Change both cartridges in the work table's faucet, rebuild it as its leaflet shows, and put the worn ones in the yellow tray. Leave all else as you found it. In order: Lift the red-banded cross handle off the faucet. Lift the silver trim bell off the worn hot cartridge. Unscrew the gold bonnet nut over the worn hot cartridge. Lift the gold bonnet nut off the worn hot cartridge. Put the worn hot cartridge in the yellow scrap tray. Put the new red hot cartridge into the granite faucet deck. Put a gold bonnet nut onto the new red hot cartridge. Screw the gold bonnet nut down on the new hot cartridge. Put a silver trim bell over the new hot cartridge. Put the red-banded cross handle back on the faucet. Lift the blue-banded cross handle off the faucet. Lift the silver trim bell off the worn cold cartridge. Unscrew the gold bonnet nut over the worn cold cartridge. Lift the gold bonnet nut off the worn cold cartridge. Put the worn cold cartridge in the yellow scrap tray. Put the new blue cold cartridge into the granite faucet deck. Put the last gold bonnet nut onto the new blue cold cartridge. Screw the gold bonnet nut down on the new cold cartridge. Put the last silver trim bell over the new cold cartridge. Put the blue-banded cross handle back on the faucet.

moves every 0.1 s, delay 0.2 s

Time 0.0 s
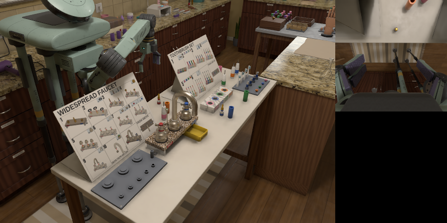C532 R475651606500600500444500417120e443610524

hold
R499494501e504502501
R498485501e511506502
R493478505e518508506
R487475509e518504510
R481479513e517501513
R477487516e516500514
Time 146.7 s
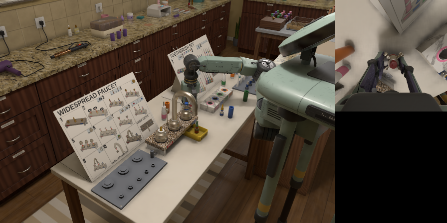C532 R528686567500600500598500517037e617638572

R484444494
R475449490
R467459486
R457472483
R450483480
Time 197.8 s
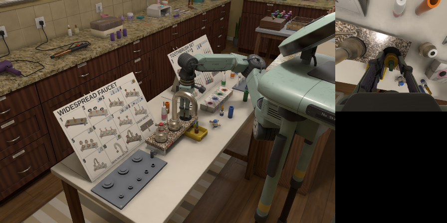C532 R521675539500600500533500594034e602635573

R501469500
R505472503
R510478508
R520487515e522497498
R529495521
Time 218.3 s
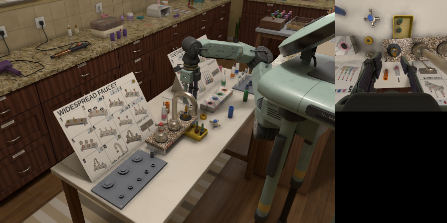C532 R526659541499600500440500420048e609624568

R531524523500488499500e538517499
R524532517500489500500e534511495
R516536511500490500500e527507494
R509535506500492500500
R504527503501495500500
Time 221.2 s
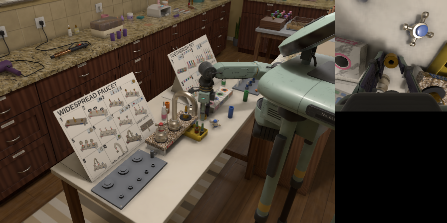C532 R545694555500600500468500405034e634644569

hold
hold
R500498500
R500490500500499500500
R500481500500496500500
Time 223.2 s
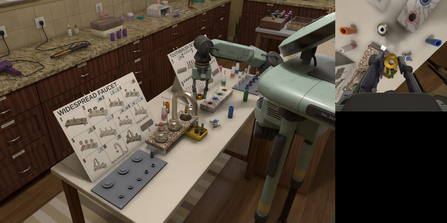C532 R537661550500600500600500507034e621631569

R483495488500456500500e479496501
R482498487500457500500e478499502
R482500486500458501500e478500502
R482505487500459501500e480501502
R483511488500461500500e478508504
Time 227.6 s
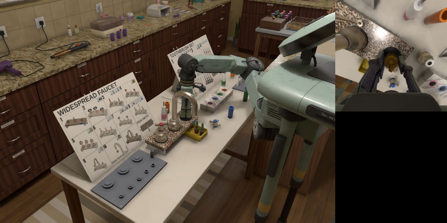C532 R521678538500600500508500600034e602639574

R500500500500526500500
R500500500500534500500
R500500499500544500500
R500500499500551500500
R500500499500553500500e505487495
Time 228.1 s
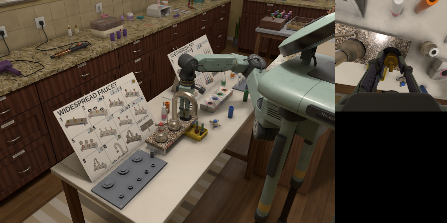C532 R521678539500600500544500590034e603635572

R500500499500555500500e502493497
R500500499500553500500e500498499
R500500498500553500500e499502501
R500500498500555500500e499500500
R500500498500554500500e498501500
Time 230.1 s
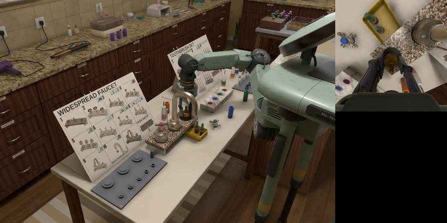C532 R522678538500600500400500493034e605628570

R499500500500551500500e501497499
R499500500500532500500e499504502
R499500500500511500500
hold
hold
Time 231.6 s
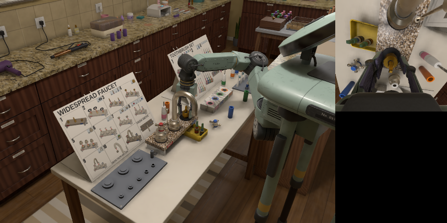C532 R521678538500600500405500530044e604632572

R501500500500448500500e501499500
R500501500500448500500e500502501
R500500500500448500500e500500500
R500500500500448500500e499503501
R500500500500448501500e501499500
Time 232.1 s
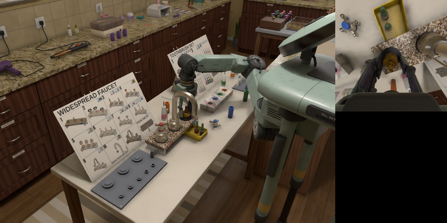C532 R521678538500600500429500430044e602637573

R500500500500449501500e501500500
R501500500500448500500e502497499
R500500500500449500500e499501500
R500500500500448500500e500499500
R500500500500448500500e499502501
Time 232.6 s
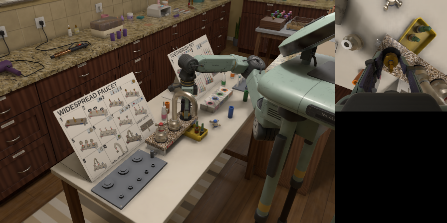C532 R521678538500600500519500402044e603637573

R500500500500448500500e500500500
R500500500500449500500e501497499
R500500500500450500500e501497499
R500500500500449500500e500500500
R500500500500449500500e500500500
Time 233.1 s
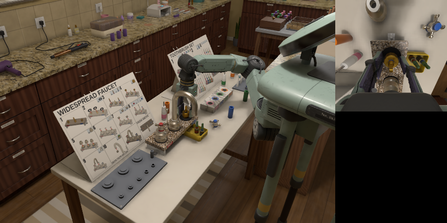C532 R521678538500600500588500452044e603637573

R500500500500448500500e500502501
R501500500500449500500e500502501
R500500500500449500500e500500500
R500500500500459500500e502495498
R500500500500481500500
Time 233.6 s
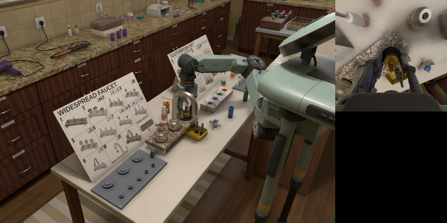C532 R522678538500600500584500555044e602637573

hold
hold
R500500500500500500480
hold
hold
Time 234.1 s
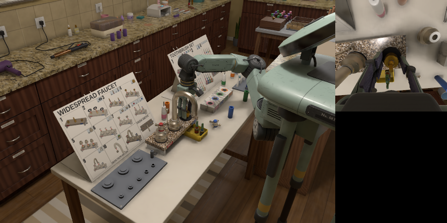C532 R522678538500600500566500575044e603636573

hold
hold
hold
hold
hold
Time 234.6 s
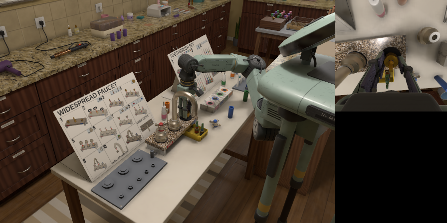C532 R522678538500600500566500575034e603636573

R500500499500504500500
R500500499500522500500
R500500499500541500500
R500500499500550500500
R500500499500552500500e505487495
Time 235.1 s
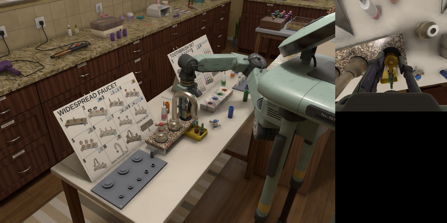C532 R522678538500600500581500558034e603634572

R500500499500553500500e502494498
R500500499500553500500e500500500
R500500499500552500500e499503501
R500500499500552500500e500500500
R500500499500552500500e501499500
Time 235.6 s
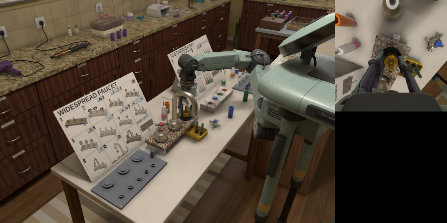C532 R522678538500600500594500465034e605629570

R500500499500552500500e501497499
R500500499500552500500e500502501
R500500499500552500500e499501500
R500500499500552500500e499501500
R500500499500553500500e498503501
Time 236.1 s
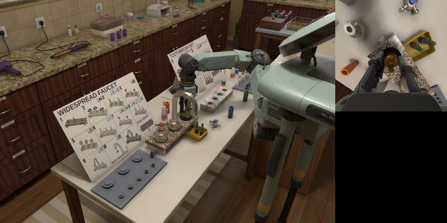C532 R522678538500600500514500401034e606629570

R500500499500552500500e499499500
R500500499500552500500e500498499
R500500499500551500500e500498499
R500500499500551500500e498502501
R500500499500551500500e499500500
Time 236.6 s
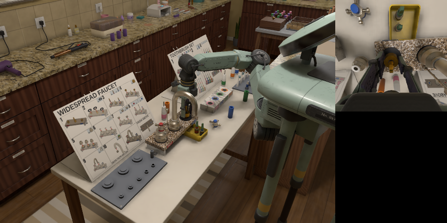C532 R522678538500600500425500434034e606628570

R500500499500552500500e499501500
R500500499500552500500e500498499
R500500499499551500500e500498499
R500500499499552500500e502492496
R499500499500547500500e500498499
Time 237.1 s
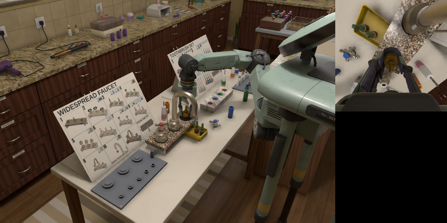C532 R522678538500600500404500526034e606628570

R499500499500531500500e498504502
hold
hold
hold
R500500499499500500510
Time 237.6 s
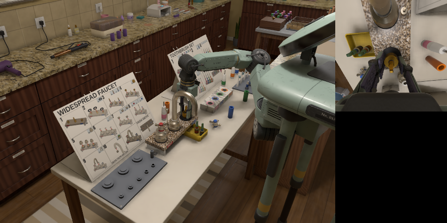C532 R522678538500600500425500566034e606628570

hold
hold
hold
R499500500500488500500
R500500500500467500500
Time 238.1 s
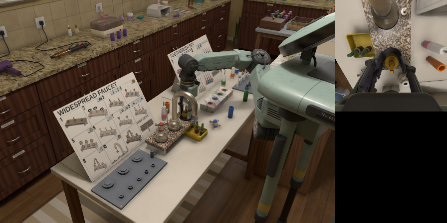C532 R522678538500600500425500566044e606628570

R500500500500453500500
R500500500500449500500e491525509
R500500501500448500500e495514505
R500501500500447500500e498506502
R500500500501448500500e500499500
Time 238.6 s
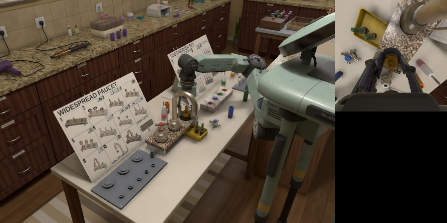C532 R521678538500600499400500491044e603637573

R500500500500449500500e499502501
R500500500500449500500e501499500
R500500500500448501500e501500500
R500500500500449500500e502497499
R500500500500449500500e500501500
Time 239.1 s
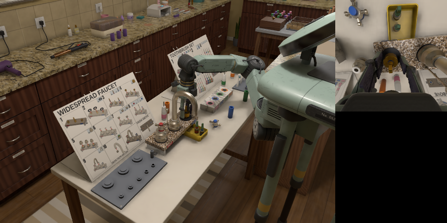C532 R521678538500600500452500412044e603637573

R500500500500449500500e501499500
R500500500500448500500e499503501
R500500500500448500500e501499500
R500500500500449500500e500502501
R500500500500449500500e501499500
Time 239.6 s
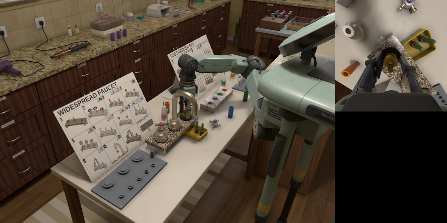C532 R521678538500600500538500407044e602637573

R500500500500449500500e501498499
R500500501500448500500e501498499
R500500500500447500500e500500500
R500500500500448500500e500499500
R500500500500448500500e500501501
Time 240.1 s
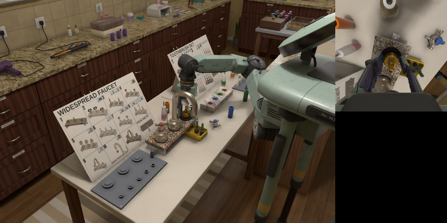C532 R521678538500600500598500480044e603637573

R500500500500448500500e500502501
R500500500500448500500e501502501
R500500500500461500500e502495498
R500500500500481500500
hold
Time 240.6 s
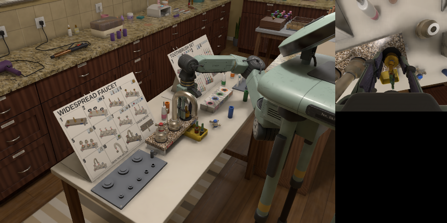C532 R521678538500600500569500572044e603637573

hold
R500500500500500500480
hold
hold
hold
hold
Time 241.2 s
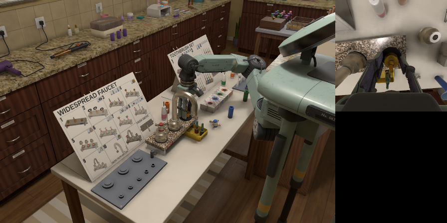C532 R522678538500600500566500575036e603636573

hold
R500500499500504500500
R500500499500522500500
R500500499500541500500
R500500499500550500500
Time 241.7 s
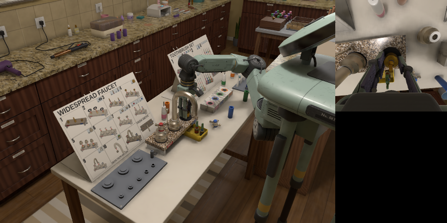C532 R522678538500600500571500571034e604635572

R500500499500551500500e504487495
R500500499500552500500e501495498
R500500499500552500500e500500500
R500500499500552500500e499503501
R500500499500551500500e500500500
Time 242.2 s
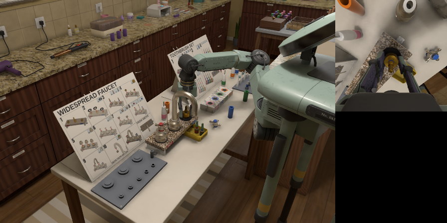C532 R522678538500600500600500494034e606629570

R500500499500551500500e500499500
R500500499500552500500e500497499
R500500499500552500500e499502501
R500500499500552500500e498501500
R500500499500552500500e500502501
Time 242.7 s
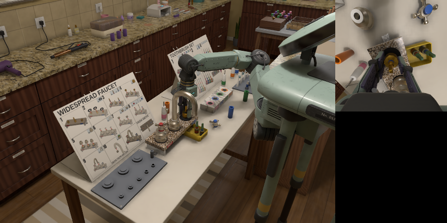C532 R522678538500600500551500414034e606628570

R500500499500552500500e500498499
R500500499500551500500e500498499
R500500499500552500500e499502501
R500500499500551500500e500500500
R500500499500551500500e499502501
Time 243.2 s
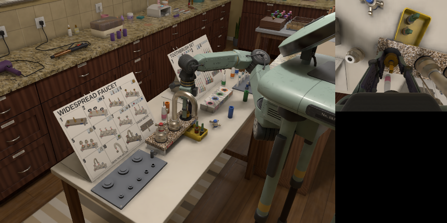C532 R522679538500600500447500415034e606629570

R500500499500551500500e500498499
R500500499500552500500e500499500
R500500499500552500500e500500500
R500500499500551500500e499501500
R500500499500551500500
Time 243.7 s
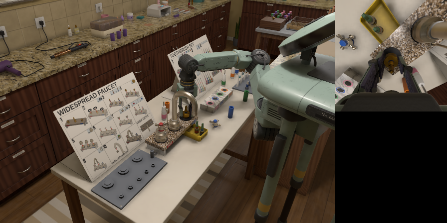C532 R522679538500600500401500487034e606628570

R500500499500548500500e503490496
R500500499500530500500
R500500499500511500500
hold
hold
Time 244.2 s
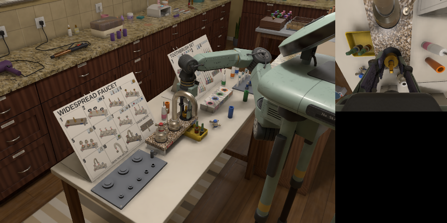C532 R522679538500600500425500566034e606625569

R500500500500500500500
hold
hold
hold
R500500500500500500510
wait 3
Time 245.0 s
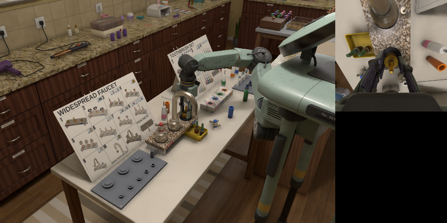C532 R522679538500600500426500567034e607625569

R500500500500498500500
R500500499500481500500
R499500499500460500500
R500501500500449500500
R500500500500447500500e491527510
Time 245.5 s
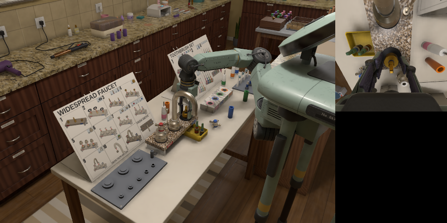C532 R522679538500600500418500558044e606627569

R500500500500447500500
R499500500500448500500e497508503
R500500500500447500500e500499500
R501500500500448500500e501497499
R500501500500448500500e500500500
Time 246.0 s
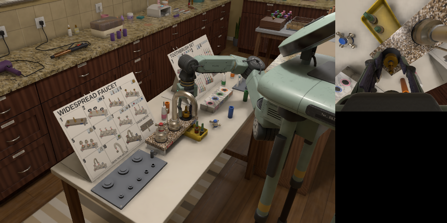C532 R521679538500600500411500454044e603637573

R500500500500447500500e499500500
R500500500500447500500e501497499
R500500500500447500500e500500500
R500500500500447500500e500500500
R500500500500447500500e499503501
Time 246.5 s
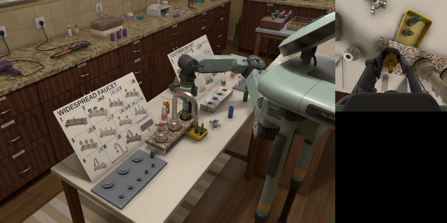C532 R521679538500600500481500402044e603637573

R500500500500448500500e501500500
R500500500500446500500e500500500
R500500500500447500500e502498500
R500500500500448500500e500502501
R500500500500447500500e501499500
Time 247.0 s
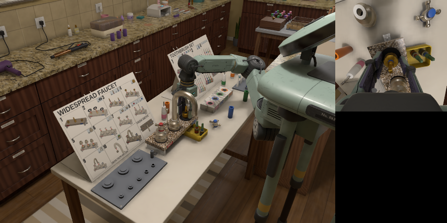C532 R521679538500600500579500439044e603637573

R500500500500448500500e499503501
R500500500500447500500e501500500
R500500500500448500500e501497499
R500500500500448500500e500497499
R500500500500446500500e500502501
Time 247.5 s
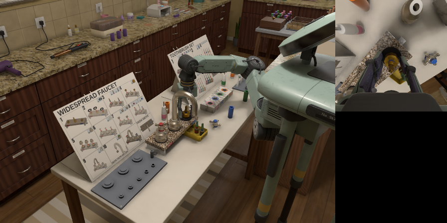C532 R521679538500600500597500525044e602637573

R500500500500447500500e500500500
R500500500500448500500e499503501
R500500500500465500500e500500500
R500500500500486500500
hold
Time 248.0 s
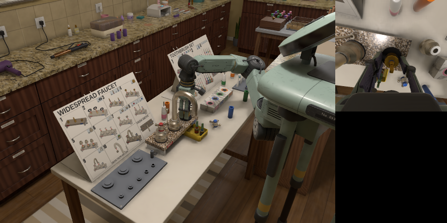C532 R522679538500600500532500595044e602638573

R500500500500500500500
R500500500500500500480
hold
hold
hold
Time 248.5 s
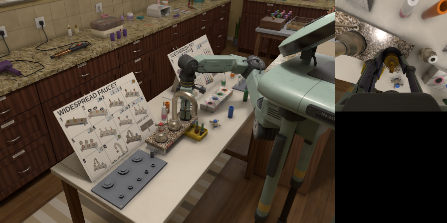C532 R522679538500600500520500598042e602637573

hold
hold
R500500499500501500500
R500500499500517500500
R500500499500538500500
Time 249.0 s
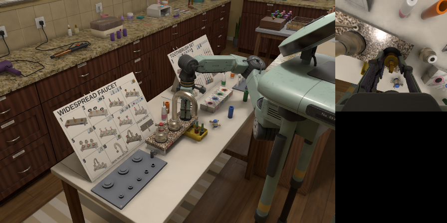C532 R522679538500600500520500598034e603637573

R500500499500548500500
R500500499500550500500
R500500499500551500500e503490496
R500500499500550500500e502494497
R500500499500551500500e500499500
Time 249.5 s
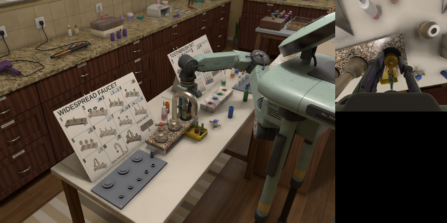C532 R522679538500600500581500558034e605629570

R500500499500551500500e499502501
R500500499500550500500e499502501
R500500499500551500500e499503501
R500500499500551500500e500499500
R500500499500550500500e500500500
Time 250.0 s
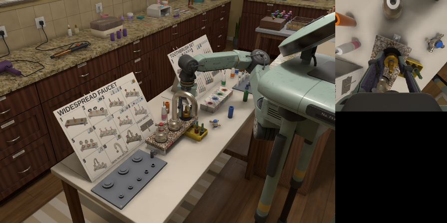C532 R522679538500600500594500466034e606629570

R500500499500551500500e500499499
R500500499500551500500e499503501
R500500499500551500500e500498499
R500500499500550500500e500500500
R500500499500550500500e499502501
